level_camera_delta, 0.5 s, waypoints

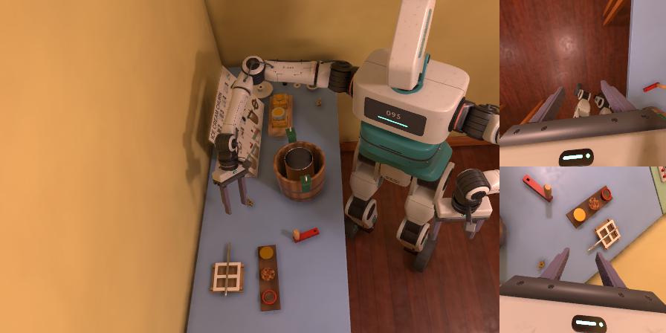R -283 1413 879, -2 91 -42, -68 -32 -66, 66. L 382 1253 623, 0 100 0, -100 0 4, 90. Base. Camera 1590, -13 79 59, 99 16 0

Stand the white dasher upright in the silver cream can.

R452584456478566464500 L500500500 B500500500
